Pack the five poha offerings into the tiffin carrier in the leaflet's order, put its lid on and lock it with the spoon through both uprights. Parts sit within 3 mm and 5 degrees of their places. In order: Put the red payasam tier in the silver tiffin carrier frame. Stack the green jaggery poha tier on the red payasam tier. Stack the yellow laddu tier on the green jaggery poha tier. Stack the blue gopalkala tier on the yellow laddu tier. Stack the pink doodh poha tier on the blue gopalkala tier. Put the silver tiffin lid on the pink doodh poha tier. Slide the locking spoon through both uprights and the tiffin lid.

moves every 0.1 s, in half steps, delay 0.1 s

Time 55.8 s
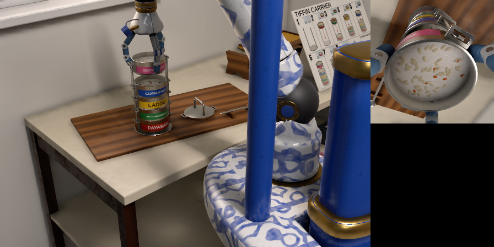C527 R474618577498600505455495589090t500445647i546525646m455525647e518539506

hold
hold
R500510500
R500524500
R500530500
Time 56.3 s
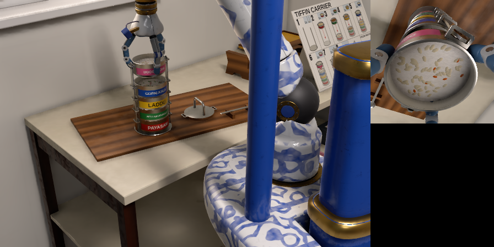C527 R474620577498600505455495589090t500445647i546525646m455525647e517539506

R502526499
R502520499
R502514500
R500508500
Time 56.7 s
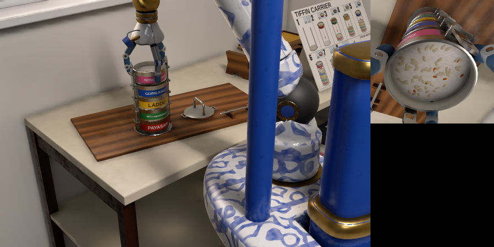C527 R474625577498600504455495589090t500445647i546525646m455525647e516540507

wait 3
Rt500509500i484492498m515493498
Rt500503500i495497500m505498500
Rt500499500i501500500m499500500
Rt500499500i501501500m499501500
Rt500498500i501501500m499501500
R500500500t500498500i502501500m498501500
Rt500495500i505503500m495503500
Rt500497500i504503500m495503500
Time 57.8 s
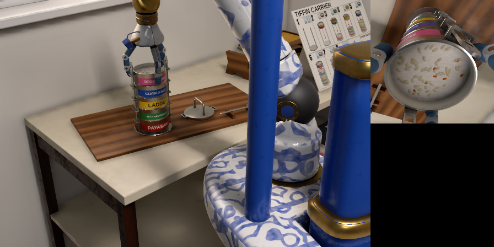C527 R474626576498600505455495589096t500442647i548526646m453526647e516540507

Rt500499500
Rt500501500
Ri500501500
Rm500501500
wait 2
R500480500
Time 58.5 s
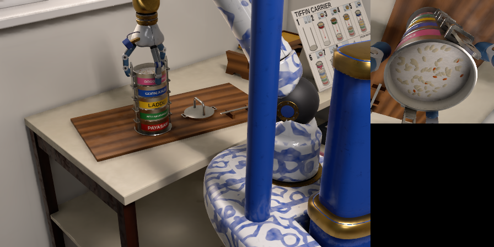C527 R474626576498600505455495589104t500440647i552530647m448530647e516540507

R500456500t500503500i497499500m502499500
R502426500t500509500i492496500m507496500
R500406500t500512500i489494500m510494500e513490489
R500392500i490494500m510494500
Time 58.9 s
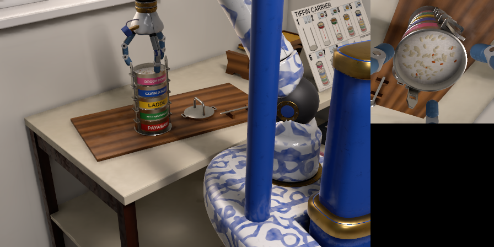C527 R474615576498600505455495589093t500446647i547527646m452528647e518539506

R500388500500500500500t500506500i490494496m510494497
R509398506t500504500i490494491m510494492
R516412510t500507496i489494488m510494489
R527442515498492500500t500510491i490494490m510494489
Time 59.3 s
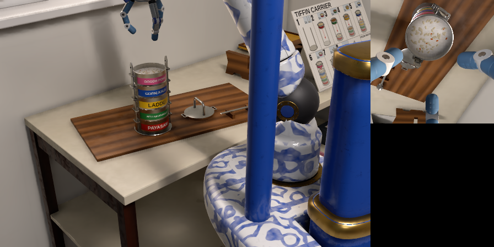C527 R475592577497600505455494589066t500454647i533519640m466519641e521537506

R538472522498482500500t500511488i496498494m504498494
R559502536499472498500t500511490i497498498m503498497
R579524545497466497500t500507497i499499499m501500499
R591536550497462497500t500501503i495497497m506497497
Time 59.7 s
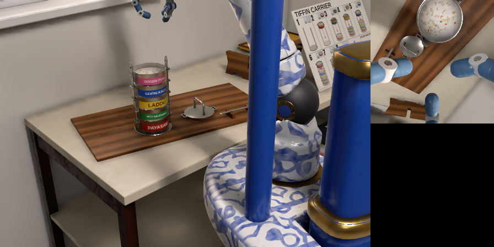C527 R485588582498600504442496582046t500469634i526515633m473515633e524537509

R592540552497462497500t500496502i499500500m502499500
R591544550499462498500t500501497i500500501
R583550546499464498500i498499500m503498499e510506525
R560564532499476498500t500507496i492495497m508495496
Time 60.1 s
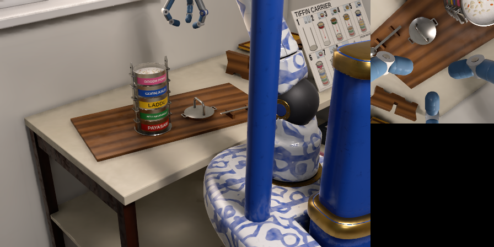C527 R504597593498600500422499563043t500469634i524514632m475514633e530536514

R532584518500488498500t500502499i501500500m499500500
R515600508m496502502
R506608501i505503502
R500614500t500499500
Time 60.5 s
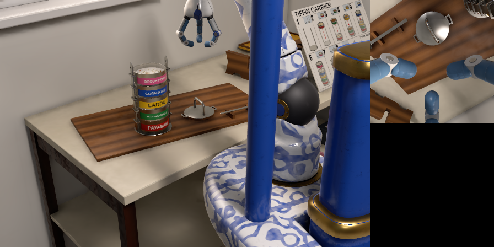C527 R511619596499600500417500555040t500472633i524514632m476514633e528539519

R498614500m499501500
R500610498
R500600498
R498574500e479522519
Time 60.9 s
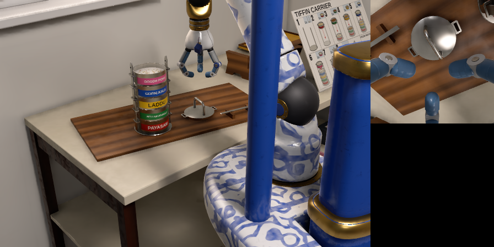C527 R511642596500600500417500556042t500471632i525514632m475514633e524544525

R500548500
R500522498
R500508498500500500500
hold
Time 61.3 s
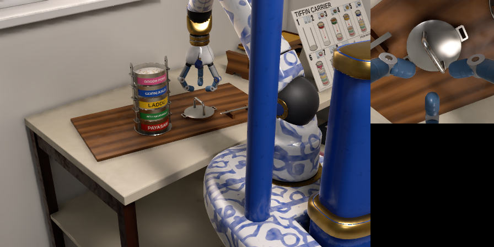C527 R511649596500600500417500556042t500471632i525514632m475515633e522546526

hold
hold
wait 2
R501512502
R501528502
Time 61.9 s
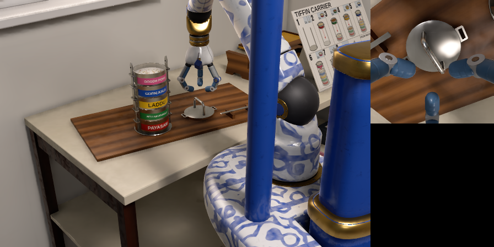C527 R511650596500600500417500556042t500471632i525514632m475515633e522546527

R502540500
R500542498t500504500i498499500m502499500
R500538498t500509500i493496500m507496500
R500530500t500512500i490494500m510494500
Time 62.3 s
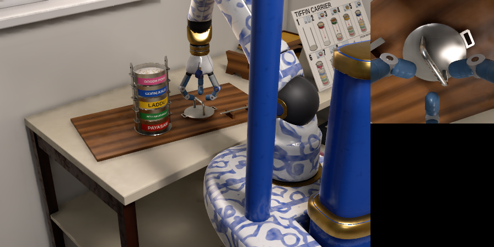C527 R511657596500600500417500555039t500473632i524514632m476514633e521549529

R500518500t500510500i490494500m511494500
Rt500508500i490494500m511494500
Rt500507500i495497500m505497500
Rt500502500m505497500
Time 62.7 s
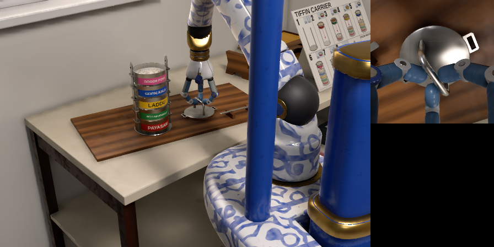C527 R511661596500600500417500556012t500487633i513507634m488507633e520550531

Rt500503500i500500499m500500499
Rt500505499
hold
Rt500501498i495497497m504498498
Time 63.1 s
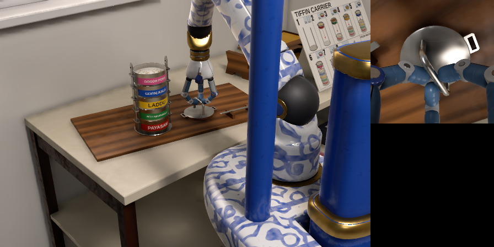C527 R511661596500600500417500556010t500490633i514508633m488506632e520550531

Rt500503496i490493493m509495494
Rt500506494i486491489m513493491
Rt500507495i486492490
Rm509498496
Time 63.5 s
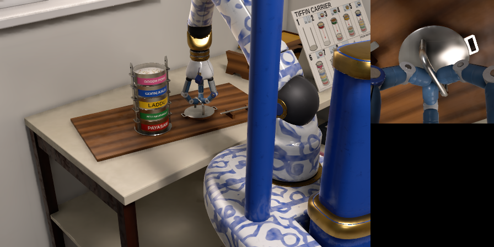C527 R511661596500600500417500556004t500491631i512507632m493502629e520550531

Rt500507496i487492490m509499496
Ri487491490
hold
hold
R500482500
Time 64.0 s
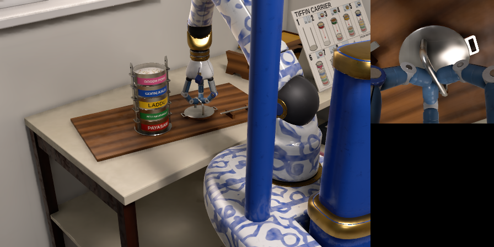C527 R511661597500600500417500556004t500491631i512507632m493502630e520550531

R500462500
R500434500
R500416500i487490490m510500495
R500400500
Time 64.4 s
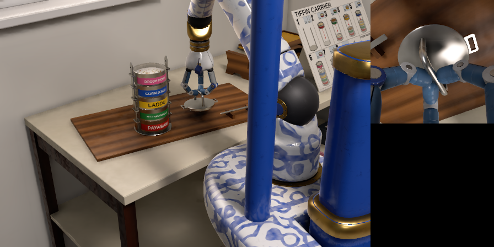C527 R511651597500600500417500556004t500491631i512507632m493502630e522547528

R500396500e517472467
R500394500e514476468
R498394500
R491392496
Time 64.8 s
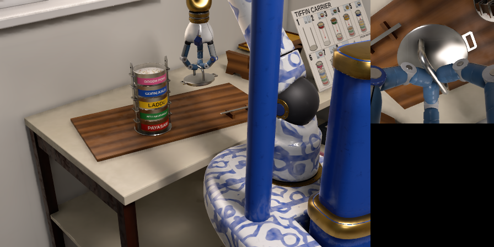C527 R511629596499600500417499556004t500492631i513506633m494502630e526541521

R482396491i486493490m509496493
R466402487
R449412481
R430432474
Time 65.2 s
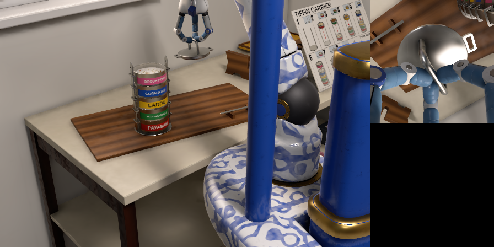C527 R506607594500600500417499556004t500492631i512507633m493502630e529537517

R414454466
R404480463
R405500462
R408510462
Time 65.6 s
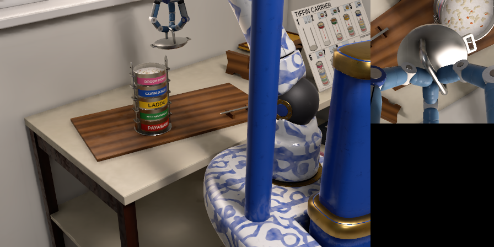C527 R485600586500600500417500556004t500492631i512507633m493502630e523539514

R418510467e461518492
R436510476i487491490m510497493
R459506483
R482502491
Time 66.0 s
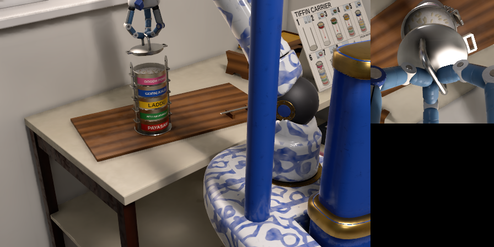C527 R472602581500600500417500556004t500492631i512507633m493502630e517542513

hold
hold
hold
hold
hold
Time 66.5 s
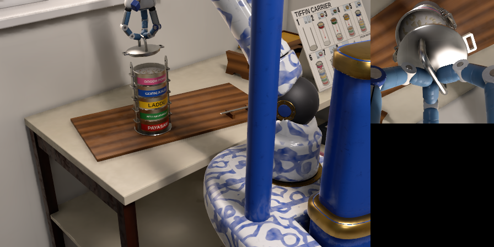C527 R471602581500600500417500556004t500492631i512507633m493502630e516542513

hold
R508502494503496503500
R516506485506492508500
R521508481508490510500
R521512481508490510500
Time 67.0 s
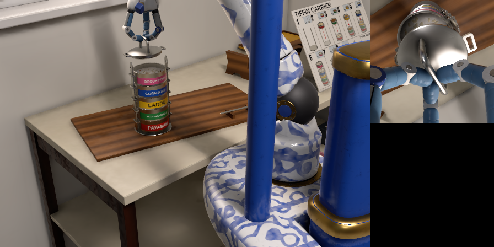C527 R473603579496600503415495553003t500492631i512507633m493502630e519540510

R514518487504492507500
R506520493
R502520499t500506495i488491490m510498493
R500518500
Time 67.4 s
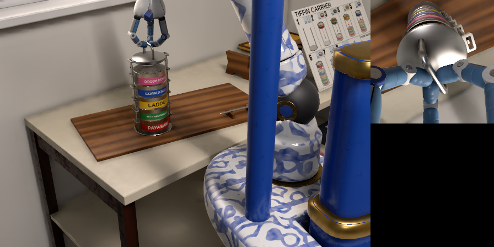C527 R475607577492600505413490548003t500492631i512507633m493502630e525535506

hold
R500502500
hold
hold
R500508500
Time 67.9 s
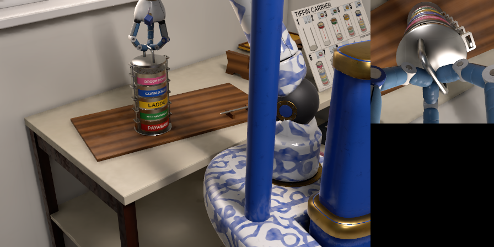C527 R475609577492600505413490548003t500492631i512506633m493502630e524536506

R500518500
R500522500
R500518500
hold
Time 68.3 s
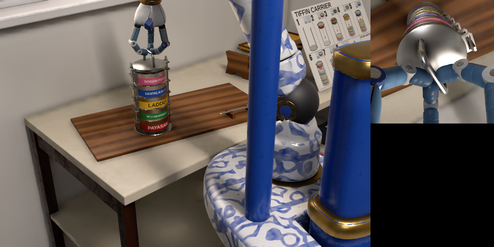C527 R475613577492600505413490549003t500492631i512506633m494502630e524536506

R500502498
hold
hold
hold
Rt500503498i493495495m505499497
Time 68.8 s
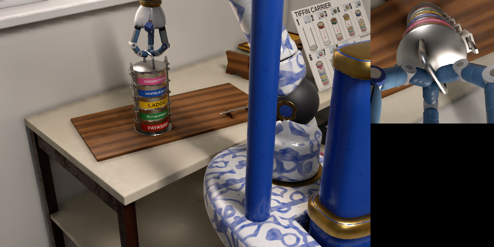C527 R475613577492600505413490549003t500492631i512507633m493502630e524536506

Rt500501500i499500500m501500500
Rt500499500i501500500m499501500
Rt500498500i501500500m499501500
R500500500t500498499i501500499m498501500
Rt500497499i502501499m498502500
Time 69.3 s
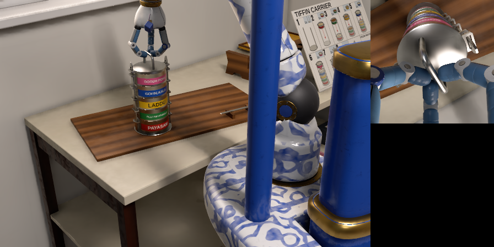C527 R475613577492600505413490549007t500489631i514508634m492502630e524536506

Rt500490501i507504499m490507501
Rt500487502i510506499m487509502
Ri506504500
Ri502502500
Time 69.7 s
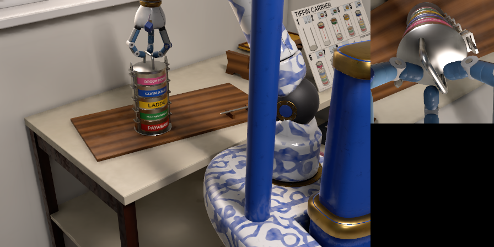C527 R475613577492600505413490548031t500477632i522513633m481510632e524536506

Ri499500500
Rm499501500
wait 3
R504482501t500494500i505503500m496503500
R509464504m495503500
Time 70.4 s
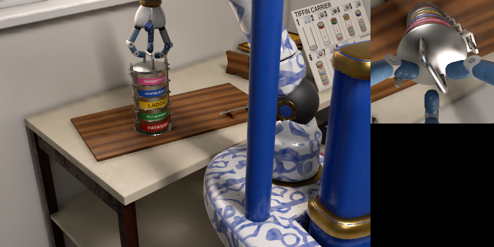C527 R475613577492600505413490548034t500475633i522513633m478512632e524536506

R529458509m496503500
R548462516
R557480520500496498500
R557500520500486498500
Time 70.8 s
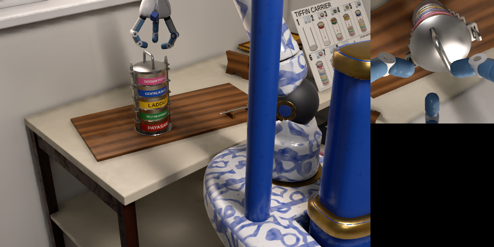C527 R482605579491599505413490548045t500469633i526515633m474515632e529534506

R561516521500466498500
R568526523500446498500
R578536528500440498500
R585546530500444498500
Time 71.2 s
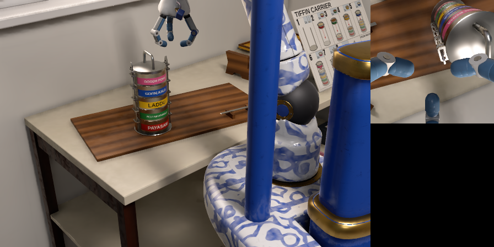C527 R493608583492600504404491527046t500469633i527515633m473515632e532533508

R591552531501450496500
R591554531501454496500e508506525
R589554531500456498500e507510529
R587554530500458498500
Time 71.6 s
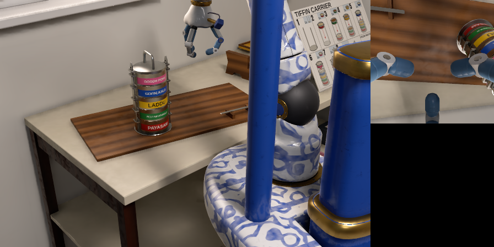C527 R512619589492600501401493490046t500469633i527515633m473515632e536534513

R589554531502458499500
R589554531500458498500
R589554531501458496500
R587554530503456497500
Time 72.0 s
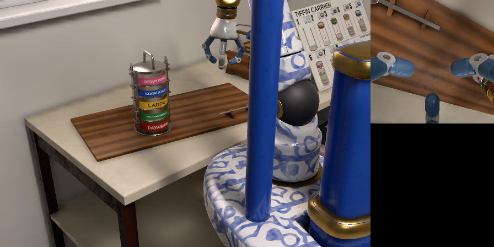C527 R533632596493600498410493456046t500469633i527515633m473515632e540538524

R586554528502452499500
R580552526502450499500
R564546522501458496500
R549542517503470497500
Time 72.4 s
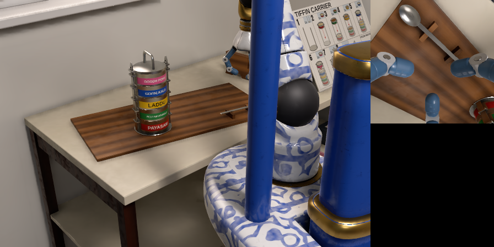C527 R549642601495600497428494431046t500469633i527516633m473515632e544541532

R544550515502484499500e508524533
R542560515
R526556511
R512540503
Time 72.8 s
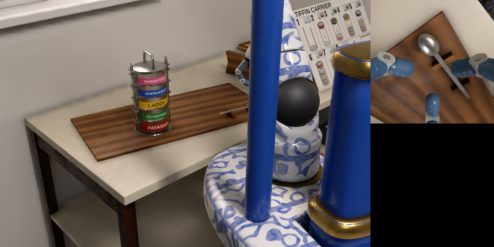C527 R560655605497600496438495421046t500469633i527516633m473515632e548548541

R502522499
hold
hold
hold
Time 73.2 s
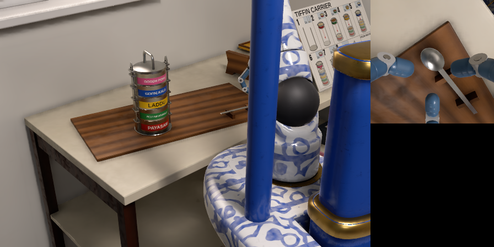C527 R560659605497600497438496421046t500469633i527516633m473515632e548549542

hold
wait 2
R499510498
R499522498
R499528498
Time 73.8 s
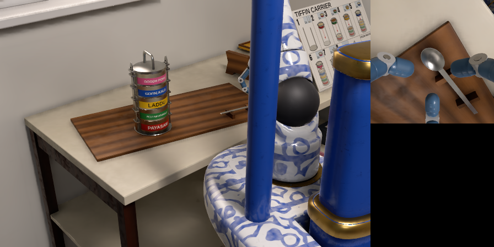C527 R560659605497600497438496422046t500469633i527516633m473515632e548549542

R499528498
R499526498
R500522498
R500514500
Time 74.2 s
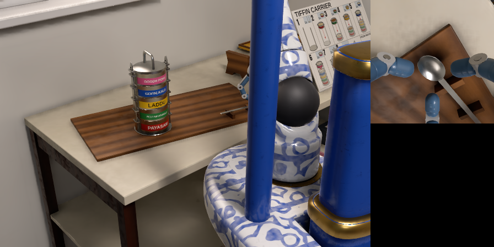C527 R560666604497600497438496422046t500469633i527516633m473515632e548552545

hold
hold
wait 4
Rt500504500i495497500m505497500
R500500498t500510500i490494500m509494500
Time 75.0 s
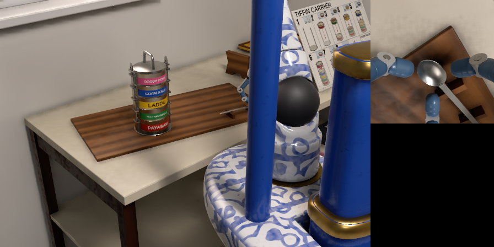C527 R560667604497600497438496422045t500469633i527515633m474515632e548552545

Rt500511500i490494500m510494500
Rt500511500i489494500m510494500
Rt500500498i496497497m503498498
Rt500507493i486490488m511494491
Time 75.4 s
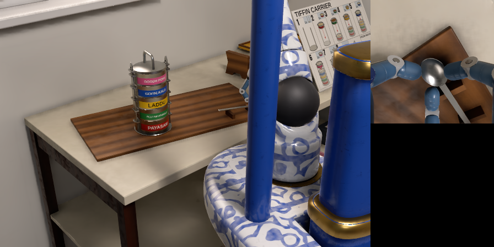C527 R560667604497600497438496422025t500479634i518513635m484509633e548552545

Rt500514488i478485478m518490483
Rt500517488i476484476m521490481
Rt500514491i480486481m517492486
Rt500511493i482487484m514493489
